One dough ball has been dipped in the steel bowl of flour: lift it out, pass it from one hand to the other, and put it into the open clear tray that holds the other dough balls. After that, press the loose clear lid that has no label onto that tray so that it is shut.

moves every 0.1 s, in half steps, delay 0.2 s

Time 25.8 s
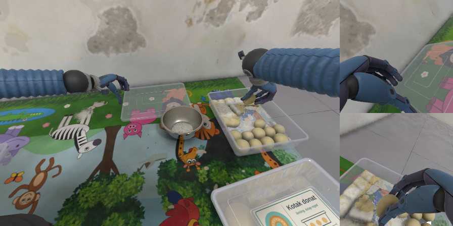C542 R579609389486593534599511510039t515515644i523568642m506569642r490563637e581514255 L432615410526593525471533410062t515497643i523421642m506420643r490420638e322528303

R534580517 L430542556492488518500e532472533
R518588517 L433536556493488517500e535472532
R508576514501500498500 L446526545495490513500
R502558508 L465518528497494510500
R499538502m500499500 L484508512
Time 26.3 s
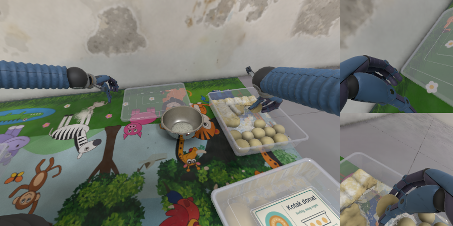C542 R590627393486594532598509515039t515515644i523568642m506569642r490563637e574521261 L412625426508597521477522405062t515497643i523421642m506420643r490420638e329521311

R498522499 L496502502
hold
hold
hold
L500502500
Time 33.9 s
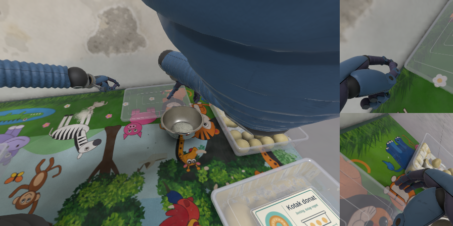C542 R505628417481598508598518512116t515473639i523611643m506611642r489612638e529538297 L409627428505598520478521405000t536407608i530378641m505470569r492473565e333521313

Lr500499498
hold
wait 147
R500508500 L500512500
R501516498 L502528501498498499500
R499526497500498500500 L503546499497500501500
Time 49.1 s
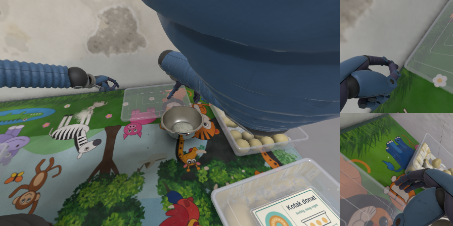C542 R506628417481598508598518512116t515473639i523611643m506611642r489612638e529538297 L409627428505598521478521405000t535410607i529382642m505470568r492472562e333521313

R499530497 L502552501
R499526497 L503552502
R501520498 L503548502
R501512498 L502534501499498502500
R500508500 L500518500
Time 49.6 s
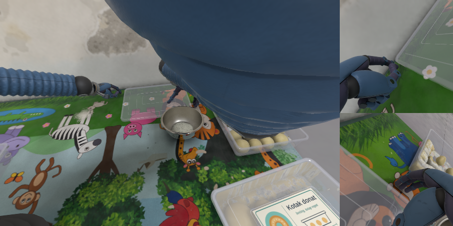C542 R505634417481598508598518513116t515473639i523611643m506611642r489612638e526539297 L409639428504598519478520404000t535410607i529382642m505470568r492472562e344525311

L500508500500500500500
hold
hold
hold
hold
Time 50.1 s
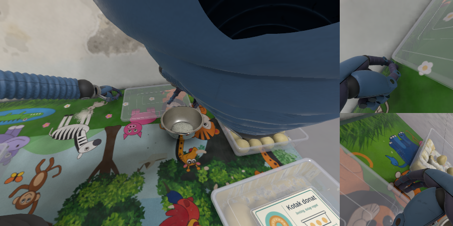C542 R506635417481598509598517513116t515473639i523611643m506611642r489612638e525540297 L410642428504598519478519404000t535410607i529382642m505470568r492472562e351527310

hold
R499506502 L502508501
R499510502 L501510503
L501510503
hold
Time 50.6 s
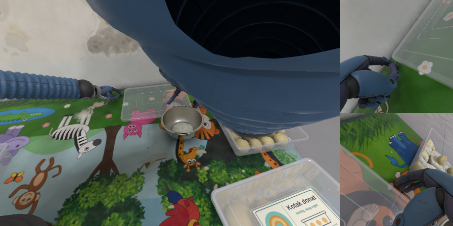C542 R506635417482598508598517513116t515473639i523611643m506611642r489612638e524540298 L409642428504598519479519404000t535410607i529382642m505470568r492472562e352527309

hold
hold
hold
hold
hold
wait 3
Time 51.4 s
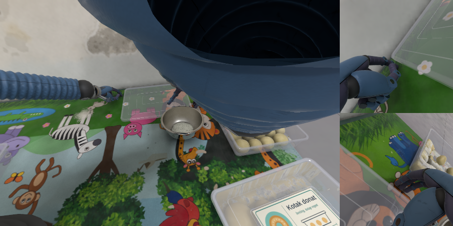C542 R506635417482598508598517513116t515473639i523611643m506611642r489612638e523540298 L409643428504598519479519404000t535410607i529382642m505470568r492472562e354527309

Rm501501500
hold
hold
hold
Rm500501501
hold
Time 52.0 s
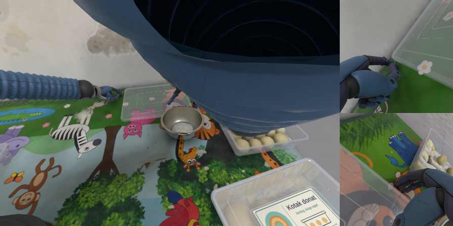C542 R506635417482598508598517513116t515473639i523611643m506611641r489612638e523540298 L409643428504598519479519404000t535410607i529382642m505470568r492472562e355527309

hold
hold
hold
hold
hold
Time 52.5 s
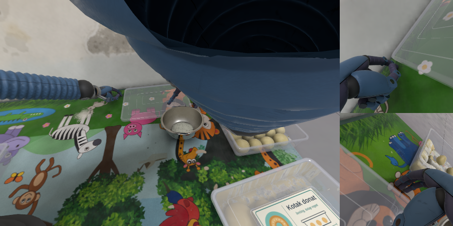C542 R506635417482598508598517513116t515473639i523611643m506611642r489612638e523540298 L409643428504598519479520404000t535410607i529382642m505470568r492472562e355527309

hold
hold
hold
hold
hold
Rm501500501
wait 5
Rm500501501
hold
hold
hold
R497508501 L503510502
R496508500 L505514503
hold
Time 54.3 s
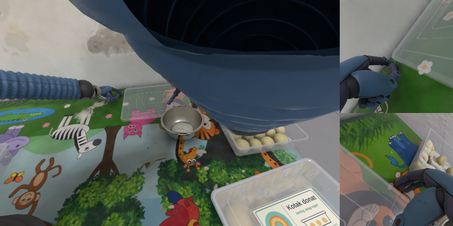C542 R506635417483598508598516512116t515473639i523611643m506611642r489612638e523540298 L409643428504598519479520404000t535410607i529382642m505470568r492472562e355527309

Rm500499500
hold
Li501500501
R499508502m500498500
R495506501 L506506506
R488504500m500497501 L510504506i501500500
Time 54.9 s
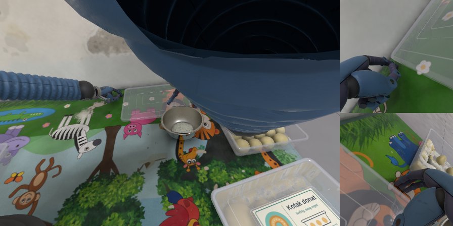C542 R505635417482598508598516513116t515473639i523611643m506613642r489612638e522540298 L410643428504598520479520404000t535410607i529381642m505470568r492472562e357527309

R487502499 L515504506i502499499
R489502498m500497501e516494496 L513506505
R491504499m500499500e516494496 L510508506i500501500e488488509
R491504499i500499500 L511508504
hold
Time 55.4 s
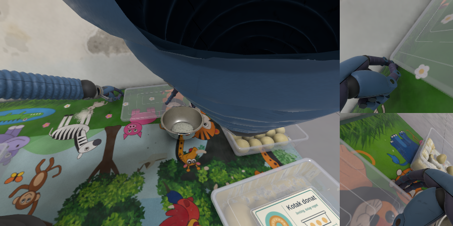C542 R503635416482598509598517513116t515473639i523612642m506612642r489612638e522540298 L412643429504598519479520404000t535410607i529381642m505470568r492472562e359527309

R496506502 L508508502i503501500
Ri500497500m501496500 Li504501500
hold
R497504501 Li505500500
Ri501497501m501496501
Li506500500
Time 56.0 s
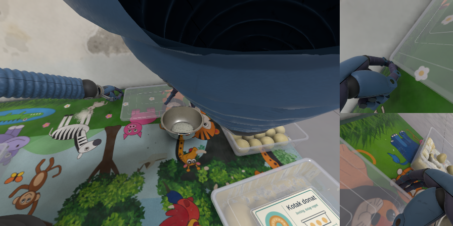C542 R502635416482598508598517512116t515473639i523612641m506612642r489612638e522540299 L413643429504598519480520404000t535410607i527382642m505470568r492472562e361526310

Ri501496501m501495501
Rr500499499 L508510502i506501500
Ri500496501
Li506501500
Ri500496502r501499500
Ri500495502m501494501 Li506501500
hold
Rr500499501 Li506501500
hold
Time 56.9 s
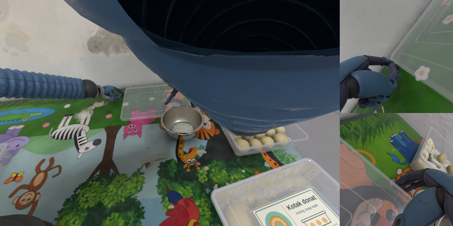C542 R502635416482598508598517512116t515473639i523611642m506611642r490612637e522540298 L412643429504598519480520404000t535410607i529381642m505470568r492472562e361526309

hold
hold
Ri501495501
Rr499500500
hold
hold
Ri500495500m500494500 Li506502501
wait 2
Rr501500500 L508510502i507502500
Li507501500
Ri501495502m501495501
Li506501500
Li506501499
Ri501495501
hold
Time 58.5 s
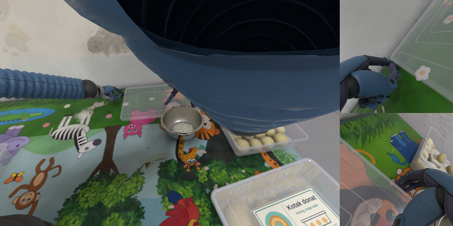C542 R502635416482598508598517512116t515473639i523611642m506611642r490612637e522540298 L412643429504598520481520404000t535410607i530382642m505470568r492472562e361526309

hold
Li506502501
hold
Rm501495500
Li505502500
hold
Ri500496502
Rm501495501
hold
Ri500495501
hold
R493504500 L511508502
R491502499 L512506500
R493498500 L513502498i505501501
R494494499i501494501 L511496497i506501501
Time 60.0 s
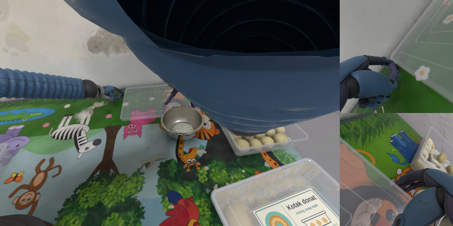C542 R502635416482598508598517512116t515473639i523611642m506611642r490612637e522540298 L412643429504598519480520404000t535410607i530382642m505470568r492472562e362526309

R494486499 L512488495
R493470496 L510474492i507501500
R494466499 L509466496i507500499
R495466497 L507464495
R496472500m501495501 L507470500
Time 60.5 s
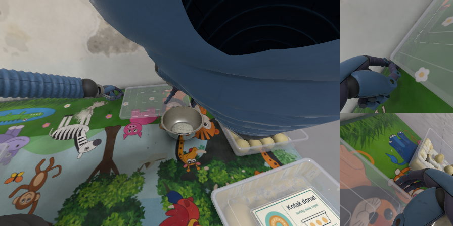C542 R502633415482598508598517512116t515473639i523611642m506611642r490612637e525540297 L413641428503598519481519404000t535410607i529383643m505470568r492472562e352526310

Ri500495501
hold
hold
Li504499499
Rm501497500
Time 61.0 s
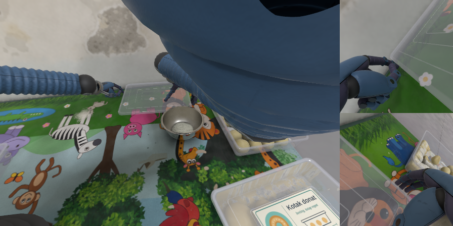C542 R502629414482598508598517512116t515473639i523611642m506610642r490612637e528539295 L414636428503598519480519404000t535410607i531382642m505470568r492472562e346524311

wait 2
Li503499500
Rm500498501
Li503498500
Li503498499
Rm500498500
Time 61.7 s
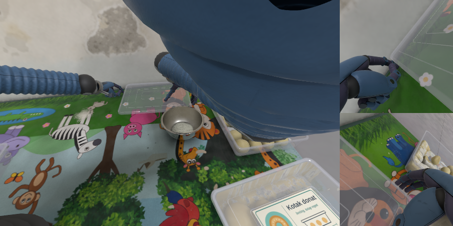C542 R502628415482598508598517512116t515473639i523611642m506610642r490612637e528539295 L414636428503598519480519404000t535410607i530382642m505470568r492472562e346524311

Li503497498
R493500500500496500500 L499500490i503498499
R490502501500492500500 L493502480
R486504501500486500500 L486506464498506499500
R483506502500480500500i501496501 L481508449e429508482
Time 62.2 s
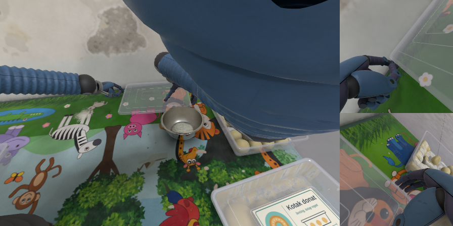C542 R502628415482598508598517513116t515473639i523611642m506610642r490612637e528539295 L413636427503598519480519404000t535410607i530381642m505470568r492472562e345524311

R478508501500478500500m501498500 L475508439501506498500e421510477
R477508503500478500500 L476508438501508498500e424512472
R477504503501476503500m501498500 L478504439e429510470
R477502503501476503500i501494501 L481504438498508499500i506499499
R477502503500476500500 L481500438500510500500
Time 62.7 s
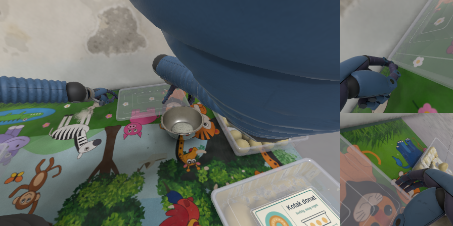C542 R498630415481598505595517528116t515473639i523612642m506612642r490612637e529539295 L407638415504598519477519404000t535410607i528382642m505470568r492472562e327527306

R475500504500476500500m501496501 L481500438i507497499
R477500503499480502500i501492502 L484502444498508499500i508496498
R481502501499484502500m500496501 L490500457i508495498
R486508501502488501500e503496502 L496504475501506498500e480498491
R491518499 L503518488i506494497
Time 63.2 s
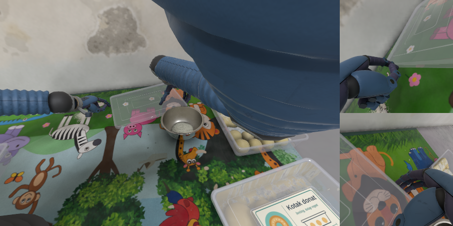C542 R494630415480598501588517545116t515473639i523612641m506612642r490612637e530538295 L400638399504598518474519405000t535410607i529384643m505470568r492472562e311530297

R494524499i501492502 L506524497i506494497
R494524499 L507524500i506494497
R501520503 L501516498
R509514508i501491502 L491514492i506494498
R516508512m500497500 L479510488
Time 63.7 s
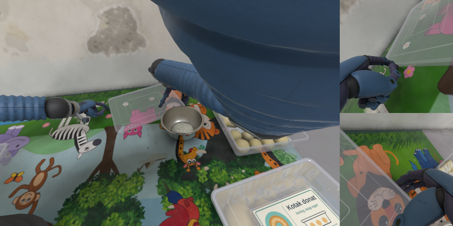C542 R493634416480598501585517549116t515473639i523612642m506611642r490612637e529538296 L399641396505598519473520406000t535410607i530383642m505470568r492472562e310532295

R524502514i500495501m500501500 L472504484i502498499
R522502510i499501500m500502500 L475502488i497502501
Ri499506499m500503500 Li495504502
Ri500506499 Li495504502
R500500500i500505499
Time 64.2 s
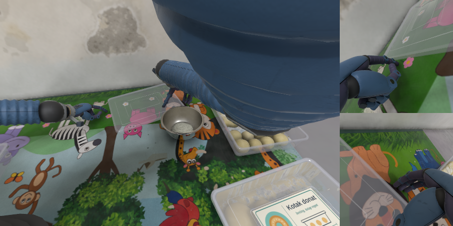C542 R497635418480598500585517550116t515473639i523604644m506609642r490612637e528538297 L393643393505598519472519406000t535410607i535377640m505470568r492472562e305533292

hold
hold
R500498500
L500500500
L500494500
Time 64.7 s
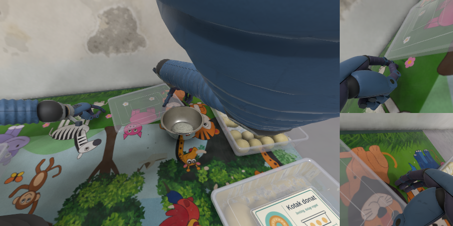C542 R497635418480598501585517550116t515473639i523611642m506611642r490612637e529538297 L393642393505598519472520406000t535410607i530381642m505470568r492472562e305532292

hold
hold
L500500500
hold
hold
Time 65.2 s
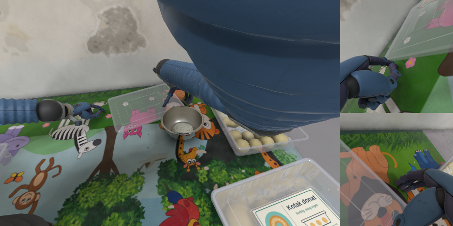C542 R497635418480598501585517550116t515473639i523611642m506611642r490612637e529537297 L393642393505598519472519406000t535410607i530381642m505470568r492472562e304532292

hold
hold
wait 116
L500466512505502499500e484484507
L500434523509504496500e468476507
L499418530512504495500e465474505
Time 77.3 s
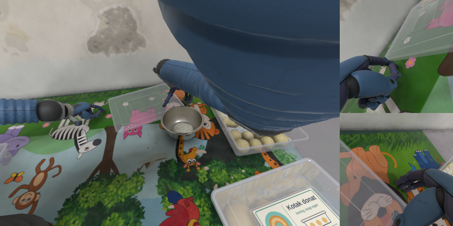C542 R497635418480598501585517550116t515473639i523611642m506611642r490612637e529537297 L393642393506598519472520406000t535410607i530381642m505470568r492472562e304532292

L500430523512504495500e469480501
L500454516
L501484505503502499500
L500500500
hold
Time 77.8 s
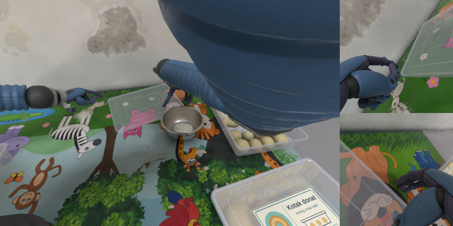C542 R497635418480598501585517550116t515473639i523611642m506611642r490612637e529537297 L394624399509596527470529409000t535410607i530381642m505470568r492472562e297526293

hold
hold
Lt500501501
Lt499513514i498502500m500502507r500500502
Lt495545534i496504501m500494538r499504518
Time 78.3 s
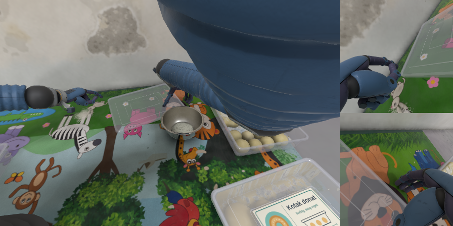C542 R497635418480598501585517550116t515473639i523611642m506611642r490612637e529538297 L394624399509596528469529409000t535410607i530381642m505470568r492472562e297526293

Lt488580536i495506500m500459567r498480559
Lt483593518i495505500m500434561r497437572
Lt485574499m501429533r499423551
Li499501500
Lm500480500r501476500
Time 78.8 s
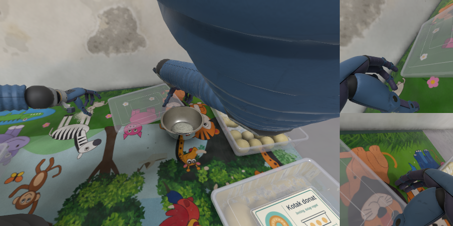C542 R497635418480598501585517550116t515473639i523611642m506611642r490612637e529538297 L394624399509596528469529409081t521501646i523388642m505421640r489435634e297526293

Lr500486499
Lt500496502i500501500m500501500r500500499
L502502508501500498500t500492502i500505500m500507500r500507499
R500500500500502500500 L504502516504502498500t500490502i500508500m500510500r500511500
R498498499500504500500 L507502527505502499500t500489502i500510500m500510500r500509500
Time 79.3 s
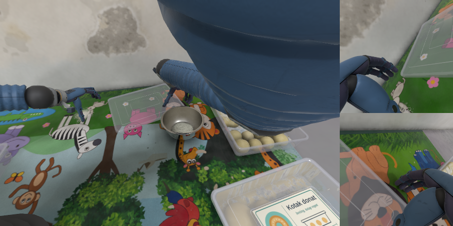C542 R497635418480598501585517550116t515473639i523611642m506611642r490612637e529538297 L394624399509596528469529409116t515524640i523390642m506392642r490395638e297526293

R497496498498504499500 L507502536506504497500t500491503i500510500m500510500r500510500
R498496496498504499500 L508502542506504497500t500489500i500510500m500511500r500511500
R498498496500504500500 L507504543508504498500t499489500i500511500m500511500r500511500
R498498496500504500500 L511502541509504496500t499490498i500511500m500511500r500510500e532514505
R497496498500504500500 L508502542509504496500t500496499i500511500m500511500r500510500
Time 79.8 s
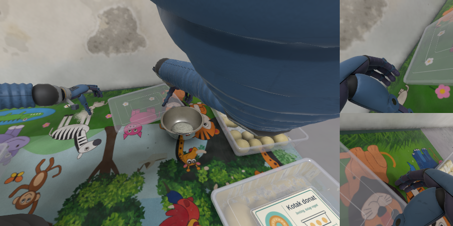C542 R497634418480598501587517547116t515473639i523611642m506611642r490612637e529538297 L396624409512594532467535412084t516506645i523406642m506409642r490412637e302528294

R497496498500504500500 L509500544509504496500i500510500m500511500r500511500
R497496498500504500500 L508502542509504496500t501495499i500510500m500511500r500511500
R498498496500504500500 L508502542509504496500t500495500i500511500m500510500r500505500
R497496498500504500500 L508502542508504498500t500493501i500511500m500505500r500505500
R497498498498506499500 L509504540508504498500t500491501i500505500m500505500r500504500
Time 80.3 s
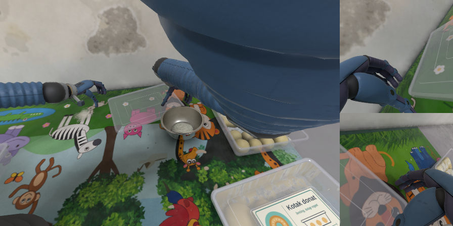C542 R496633417480598502588517544116t515473639i523611642m506611642r490612637e529538296 L399625420517590539465543417060t515499643i523423642m506427642r490429637e312533295

R497496498 L507508536508504498500t500490501i500505500m500504500
R499498497500504500500 L505516524t500495501i500502500m500501500
R499498497 L503518511t500481502i499513497m500506498
L501514503501500498500t500499500i500502500m500501500
Lt500499499
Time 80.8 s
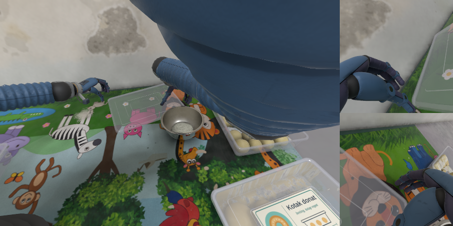C542 R496632416480598503590517540116t515473639i523611642m506611642r490612637e528539296 L401627430520588544463548420040t515487645i523433642m506433642r490434637e325538294

hold
L500500500
Li500499500
hold
hold
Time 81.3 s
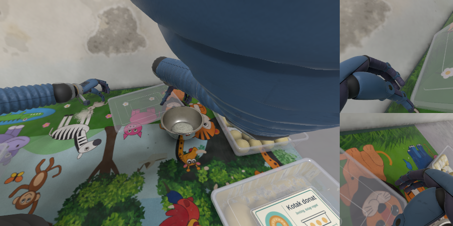C542 R495632416480598503590517540116t515473639i523611642m506611642r490612637e528539296 L401628429520588544463548421033t515483644i523435642m506435642r490434637e328540292

R500496500
hold
hold
hold
hold
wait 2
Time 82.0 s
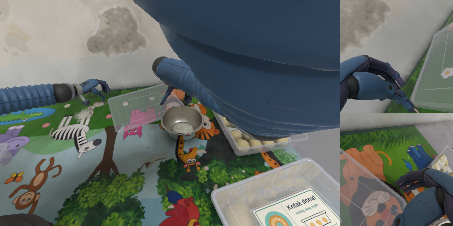C542 R495632416480598503590517540116t515473639i523611642m506611642r490612637e529539296 L401628429520588544463548421034t515483644i523434642m506435642r490434637e328540292

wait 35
R498510499e497498505 L501520503
R497520498e493500505 L502540504
R497522498e491504504 L504548500
R498516499 L500536500
L500518500
hold
